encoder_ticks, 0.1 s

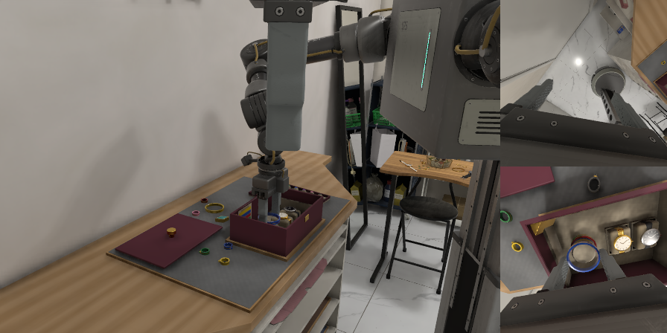R joints 79 23 -114 115 -68 -21 29, 387 -166 81, 0 0 -100, -48 -88 0, 57. L joints -9 136 8 108 -68 41 123, 396 512 492, 0 0 -100, 0 -100 0, 110. Torso joints 871. Base. Camera 408 815 552, 3 -95 -32, -100 -4 2
2946,2308,747,3360,1275,1808,2380,57,1945,3597,2135,3275,1272,2516,3449,110,871,0,0,2048

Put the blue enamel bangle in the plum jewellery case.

2941,2308,747,3355,1279,1804,2374,48,1944,3596,2134,3274,1272,2516,3448,110,871,0,0,2048
